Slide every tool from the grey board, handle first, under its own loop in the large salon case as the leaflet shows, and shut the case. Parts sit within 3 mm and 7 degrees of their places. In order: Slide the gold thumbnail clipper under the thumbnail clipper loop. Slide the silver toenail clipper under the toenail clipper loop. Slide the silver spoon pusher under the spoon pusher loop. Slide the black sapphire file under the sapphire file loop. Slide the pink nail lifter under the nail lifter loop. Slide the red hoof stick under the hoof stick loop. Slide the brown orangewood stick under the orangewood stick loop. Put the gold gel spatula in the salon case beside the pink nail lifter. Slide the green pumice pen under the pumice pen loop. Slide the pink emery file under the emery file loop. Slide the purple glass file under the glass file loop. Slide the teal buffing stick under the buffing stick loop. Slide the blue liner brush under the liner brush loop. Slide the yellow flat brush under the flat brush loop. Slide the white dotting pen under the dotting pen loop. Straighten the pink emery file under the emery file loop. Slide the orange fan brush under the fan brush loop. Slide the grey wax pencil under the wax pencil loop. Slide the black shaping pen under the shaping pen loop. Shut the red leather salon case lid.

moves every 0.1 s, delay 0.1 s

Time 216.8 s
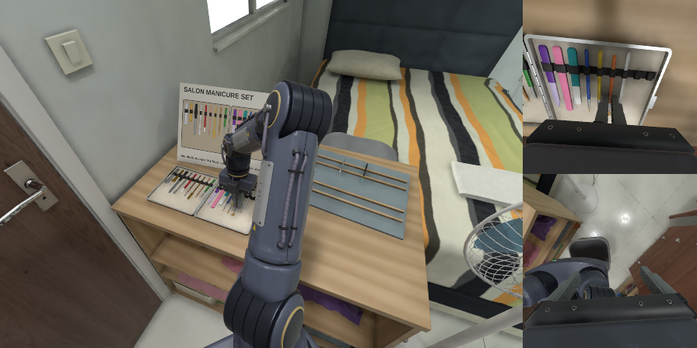C545 R587585197500600500539500408110e515537168 L479660379494599484593499464005e513550339 E567544

hold
hold
L500499500500500500510
L500499500500500500504
hold
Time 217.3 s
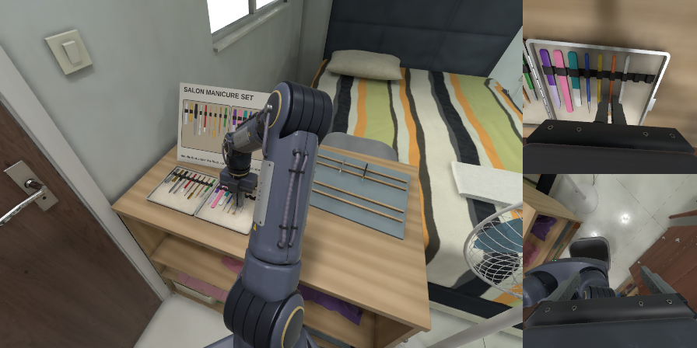C545 R587585197500600500539500408110e515537168 L479660379494598484593499464005e513551339 E567544

hold
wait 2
L499497499
L499492499
L504487501
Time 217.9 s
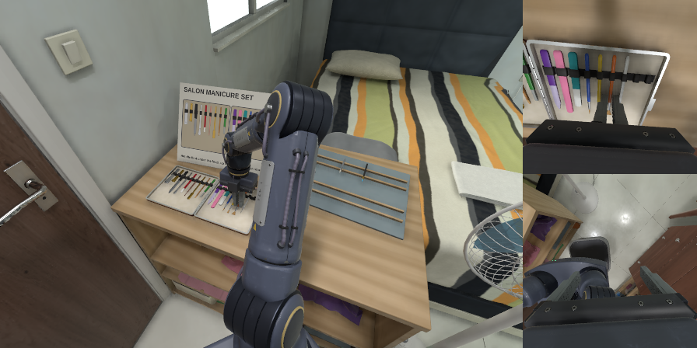C545 R587585197500600500539500408110e515537168 L479660379494599484593499464008e513550339 E567544

L513485504502500499500
L525486509503501498500e507493489
L537488514505501498500
L546490519506501498500
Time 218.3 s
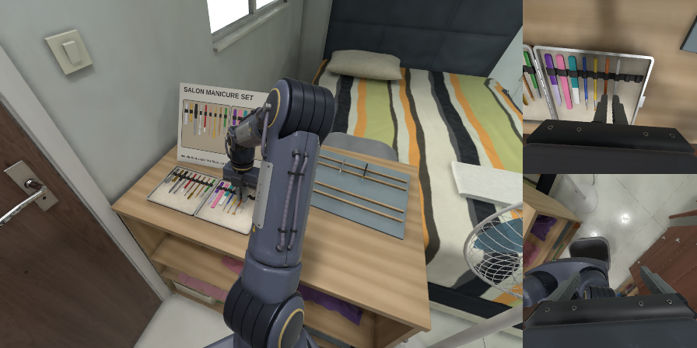C545 R587585197500600500539500408110e515537168 L484655381496599486593499463008e514547335 E567544

L549492520506501497500
L552493521507502496500
L551495520507502496500
L550495520507502497500
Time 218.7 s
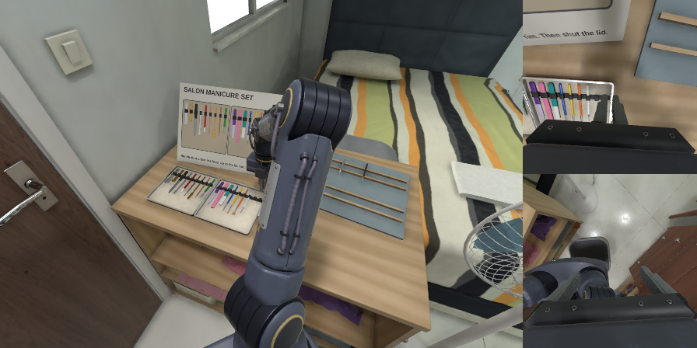C545 R587585197500600500539500408110e515537168 L504652390499600495592499461008e518546332 E567544

L551496521507502497500
L552496522507501497500e520507500
L552496521507501496500e522509501
L551497521507502496500
